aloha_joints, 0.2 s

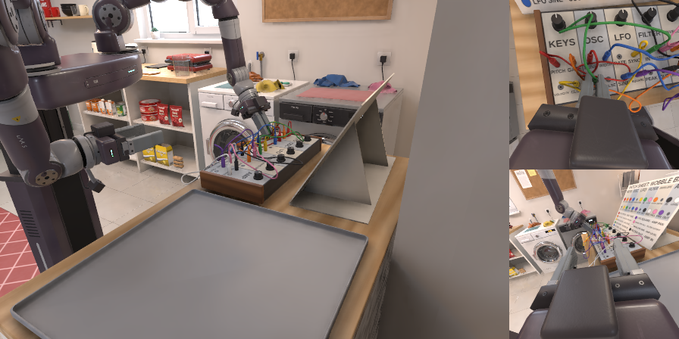R joints 55 65 38 108 -108 -80 -28, 295 -158 1053, 57 82 1, 82 -57 -1, 70. L joints 21 60 23 90 -69 -37 10, 516 229 933, 50 -41 -76, -64 -76 -1, 9. Torso joints 880. Base. Camera 655 -825 1286, -16 89 -42, 99 16 -3
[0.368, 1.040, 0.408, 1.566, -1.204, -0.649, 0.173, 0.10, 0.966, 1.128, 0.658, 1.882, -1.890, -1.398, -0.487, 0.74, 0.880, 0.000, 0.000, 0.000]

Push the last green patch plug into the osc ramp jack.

[0.371, 1.035, 0.409, 1.569, -1.203, -0.653, 0.169, 0.00, 0.967, 1.130, 0.658, 1.880, -1.891, -1.398, -0.487, 0.74, 0.881, 0.000, 0.000, 0.000]
